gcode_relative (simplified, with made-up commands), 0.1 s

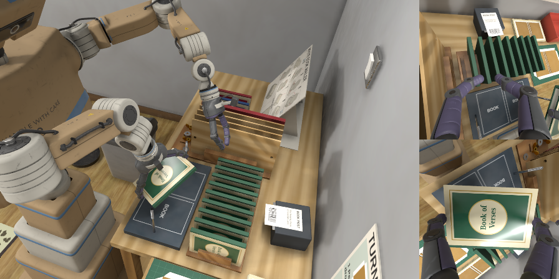R 409 47 200, 12 32 -94, 46 82 34, 126, tips 0 -84 140, 0 85 140. L 535 229 213, 47 -34 -82, -14 -94 31, 20, tips 0 19 146, 0 -18 147. Base. Camera 680 -473 914, -19 69 -69, 94 32 6

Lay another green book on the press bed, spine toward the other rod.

T1 G91 G1 X-0.6 Y-0.5 Z-2.6 A-0.9 B3.5 C-8.8 S126.1
T2 G91 G1 X7.4 Y3.1 Z-12.0 A1.2 B-0.3 C0.7 S19.8
